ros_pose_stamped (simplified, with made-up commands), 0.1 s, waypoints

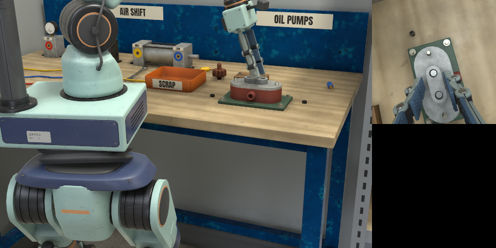R 383 -356 95, -8 -32 -95, -96 27 -1, 36. Camera -1048 -367 487, 92 14 -36, 14 -99 -2
pose: {position: {x: 0.3834, y: -0.3559, z: 0.0950}, orientation: {x: 0.594, y: -0.787, z: 0.103, w: 0.129}}
gripper: {position: 0.0362}

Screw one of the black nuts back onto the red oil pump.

pose: {position: {x: 0.3826, y: -0.3682, z: 0.1011}, orientation: {x: 0.593, y: -0.787, z: 0.107, w: 0.132}}
